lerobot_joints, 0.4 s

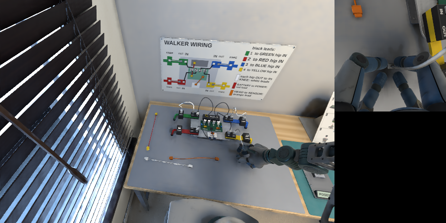R joints 96 -79 43 120 -26 -3 38, 465 -137 35, 41 33 -85, 63 -78 0, 21, tips 0 -20 157, 23 0 157, 0 20 157, -22 0 158. Torso joints 579. Base. Camera 17 178 807, 65 13 -75, 19 -98 0
{"j1.pos": 95.6, "j2.pos": -79.2, "j3.pos": 43.2, "j4.pos": 120.4, "j5.pos": -25.8, "j6.pos": -2.6, "j7.pos": 37.7, "grip.pos": 13, "thumb_x.pos": 0.0, "thumb_y.pos": -20.2, "thumb_z.pos": 157.3, "index_x.pos": 22.5, "index_y.pos": 0.0, "index_z.pos": 157.5, "middle_x.pos": 0.0, "middle_y.pos": 20.2, "middle_z.pos": 157.4, "ring_x.pos": -22.4, "ring_y.pos": 0.0, "ring_z.pos": 157.5, "t1.pos": 578.6, "forward.pos": 0.0, "left.pos": 0.0, "turn_left.pos": 0.0}

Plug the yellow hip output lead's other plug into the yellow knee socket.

{"j1.pos": 92.7, "j2.pos": -82.2, "j3.pos": 39.7, "j4.pos": 121.5, "j5.pos": -18.3, "j6.pos": -0.6, "j7.pos": 52.3, "grip.pos": 13, "thumb_x.pos": 0.0, "thumb_y.pos": -20.4, "thumb_z.pos": 157.6, "index_x.pos": 22.5, "index_y.pos": 0.0, "index_z.pos": 157.4, "middle_x.pos": 0.0, "middle_y.pos": 20.3, "middle_z.pos": 157.0, "ring_x.pos": -22.4, "ring_y.pos": 0.0, "ring_z.pos": 157.5, "t1.pos": 577.8, "forward.pos": 0.0, "left.pos": 0.0, "turn_left.pos": 0.0}
